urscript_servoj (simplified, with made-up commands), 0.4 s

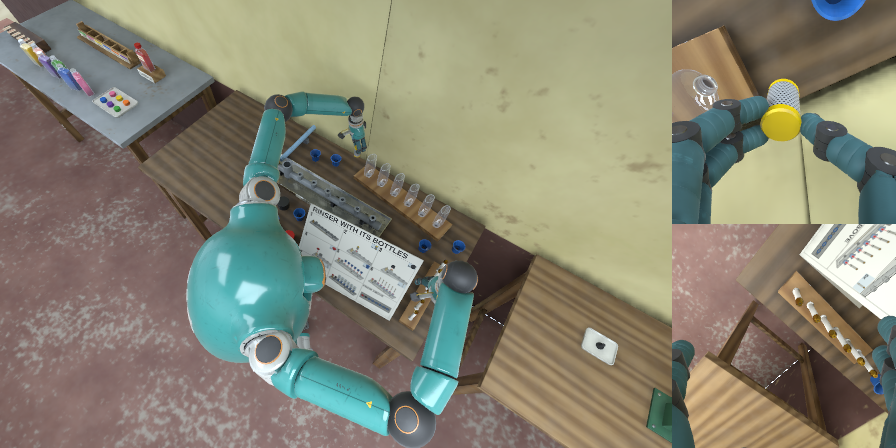R joints 113 63 -76 96 -70 97 149, 468 -170 313, 0 0 -100, 0 100 0, 126, tips 0 -75 146, 12 74 147, -12 74 147. L joints 75 97 -81 77 -74 65 98, 455 600 123, 14 3 -99, -22 98 0, 20, tips 0 19 145, 12 -19 147, -12 -18 146. Torso joints 470. Base. Camera 139 -352 1219, 12 47 -88, 98 -20 3
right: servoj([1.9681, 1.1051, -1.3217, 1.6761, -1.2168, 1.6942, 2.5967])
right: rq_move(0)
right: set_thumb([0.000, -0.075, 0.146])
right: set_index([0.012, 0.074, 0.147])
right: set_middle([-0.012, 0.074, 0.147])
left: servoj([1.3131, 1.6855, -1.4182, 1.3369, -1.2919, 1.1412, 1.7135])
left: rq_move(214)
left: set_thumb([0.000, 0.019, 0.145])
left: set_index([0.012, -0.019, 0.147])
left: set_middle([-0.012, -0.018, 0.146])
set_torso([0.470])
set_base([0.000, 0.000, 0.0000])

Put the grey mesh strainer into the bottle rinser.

right: servoj([1.9679, 1.1040, -1.3220, 1.6747, -1.2172, 1.6942, 2.5963])
left: servoj([1.3806, 1.8444, -1.3557, 1.5727, -1.3136, 1.2509, 1.8337])
left: rq_move(243)
left: set_thumb([0.000, 0.009, 0.141])
left: set_index([0.012, -0.009, 0.144])
left: set_middle([-0.012, -0.009, 0.144])
